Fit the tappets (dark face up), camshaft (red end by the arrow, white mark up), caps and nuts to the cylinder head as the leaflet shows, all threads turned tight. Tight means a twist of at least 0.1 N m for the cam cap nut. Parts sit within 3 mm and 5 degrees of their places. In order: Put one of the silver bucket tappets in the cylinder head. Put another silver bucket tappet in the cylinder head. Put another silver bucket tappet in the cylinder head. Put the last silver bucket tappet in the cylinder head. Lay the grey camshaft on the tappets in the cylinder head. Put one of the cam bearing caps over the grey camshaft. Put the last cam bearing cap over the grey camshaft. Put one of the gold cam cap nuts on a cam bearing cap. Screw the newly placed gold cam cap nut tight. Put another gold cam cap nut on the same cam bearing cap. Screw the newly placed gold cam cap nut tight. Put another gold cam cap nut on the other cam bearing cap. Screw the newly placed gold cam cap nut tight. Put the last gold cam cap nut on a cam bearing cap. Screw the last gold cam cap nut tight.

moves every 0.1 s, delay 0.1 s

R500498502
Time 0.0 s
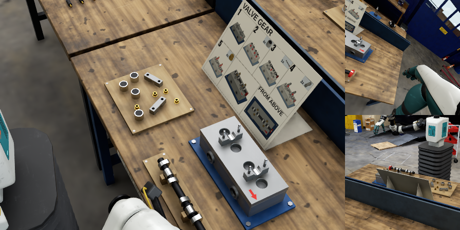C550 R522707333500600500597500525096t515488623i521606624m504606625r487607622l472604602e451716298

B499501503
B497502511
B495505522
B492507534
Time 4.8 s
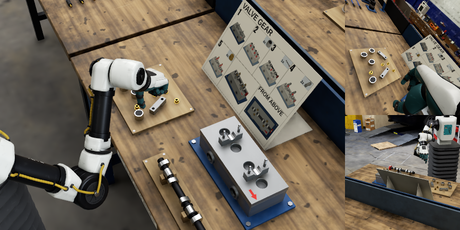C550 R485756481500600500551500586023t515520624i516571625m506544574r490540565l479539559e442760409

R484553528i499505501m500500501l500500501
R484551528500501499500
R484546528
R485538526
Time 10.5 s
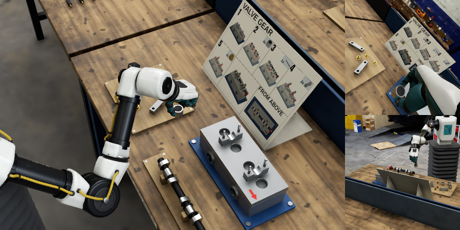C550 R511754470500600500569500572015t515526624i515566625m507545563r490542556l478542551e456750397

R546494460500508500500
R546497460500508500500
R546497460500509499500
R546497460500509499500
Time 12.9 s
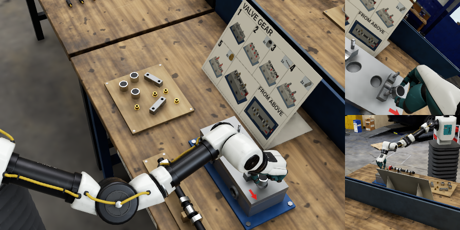C550 R568770423500600500589500545015t515526624i515566625m507545563r490542556l478542551e471729381

hold
hold
R498498501
R499499501
R499501501
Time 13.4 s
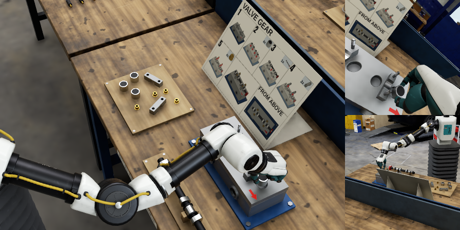C550 R567770423500600500589500545015t515526624i515566625m507545563r490542556l478542551e471729382

R499503500
R499504500
R499504499
R498503500
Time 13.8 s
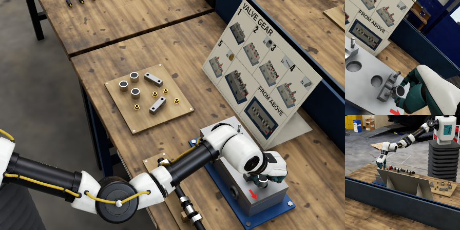C550 R568772423500600500589500545015t515526624i515566625m507545563r490542556l478542551e471730383

R498504500
R497504500
R498504500
R497504500
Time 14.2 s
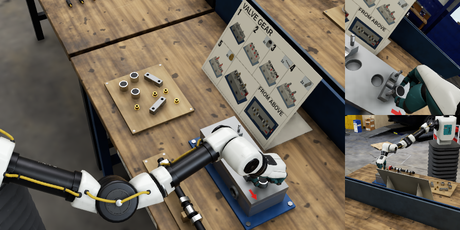C550 R568774423500600500589500545015t515526624i515566625m507545563r490542556l478542551e470730384

hold
R498499499
hold
hold
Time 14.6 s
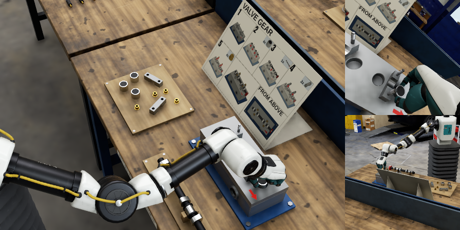C550 R568775423500600500589500545015t515525624i515566625m507545563r490542556l478542551e470731384

Rt501511497i502489497
Rt500504499i500496499
Rt500499500i500501500
Rt500497500i500503500
Rt500495500i500505500
Rt500493500i500510500m500499505r500500503l501498502
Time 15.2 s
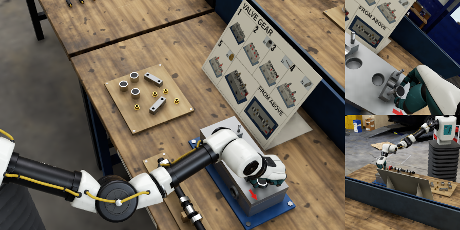C550 R568775423500600500589500545019t515523624i515567625m507545563r490542556l478542551e470731384

Rt500496500i500510500m500498507r500499504l500499503
Ri500509500m500499509r500498507l501498506
R498497500l500499503
R497489500m500501504r500499505l501498503
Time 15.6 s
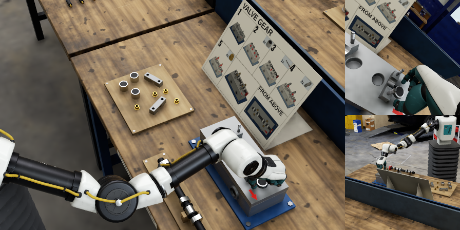C550 R568775423500600500589500545028t515518624i515578625m507543571r490541562l478540555e470731384

R497479500i500498500r500500502l501499503
R498467499i500496500r500500502
R497462501m500500501l500500502
R492460505500498500500
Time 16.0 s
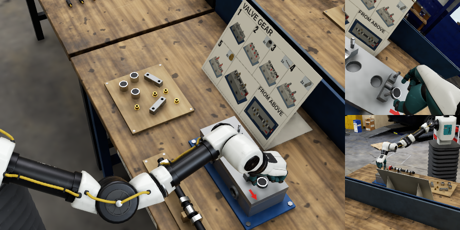C550 R568767423500600500589500545027t515518624i515577625m507544573r490540565l479539559e472727382

R485465513499495499500
R475475523499491498500
R466486533498488497500
R459494540498485497500
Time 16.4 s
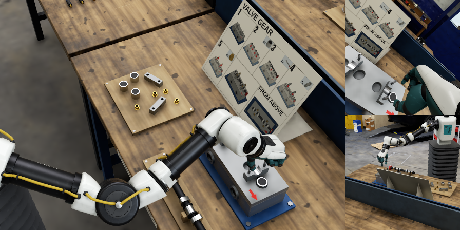C550 R562756429502600499585498552027t515518624i515576625m507544574r490540566l479539559e471726377

R456498543498484497500
R455499545499483496500
R455499545499483496500
R456499544498484496500
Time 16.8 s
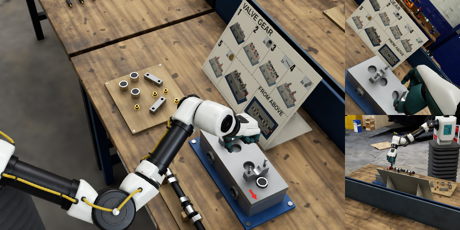C550 R546755446508600498572496569027t515518624i515576625m507544574r490540566l479539559e468732377

R456498544498484497500
R456498544498484497500
R456499544498483497500
R457500544498483496500
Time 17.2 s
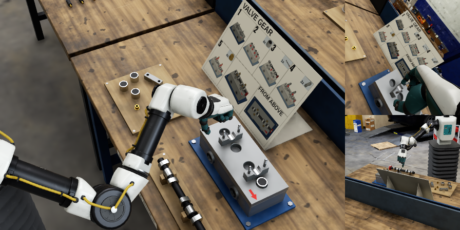C550 R532755460513599497558495581027t515518624i515576625m507544574r490540566l479539559e465740385

R456502544498483496500
R456505544498484496500
R456509543498483496500
R457513542498483496500
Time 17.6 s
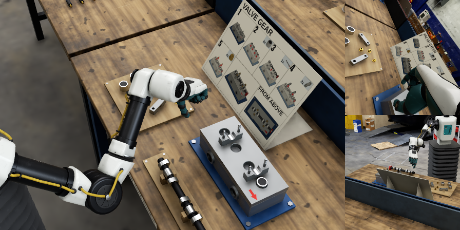C550 R514757479519598498536495593027t515518624i515576625m507544574r490540566l479539559e453752405

R458517541498483496500
R460520540498484496500
R460522539498484496500
R460523539498483496500
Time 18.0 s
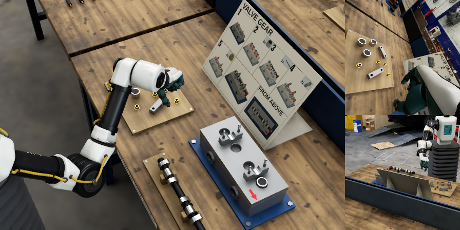C550 R498764495525597500514496599027t515518624i515576625m507544574r490540566l479539559e439758420

R460524539498483496500
R460523539499484496500
R460524539499484496500
R463523536499487497500
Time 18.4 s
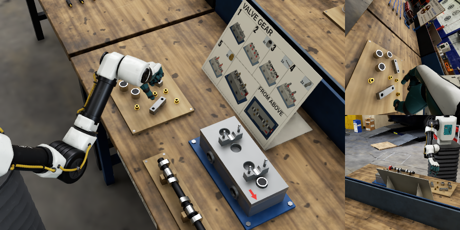C550 R486773508529596503495498600027t515518624i515576625m507544574r490540566l479539559e429759429

R468523531499490497500
R475519523
R482514516500497499500
R491506508
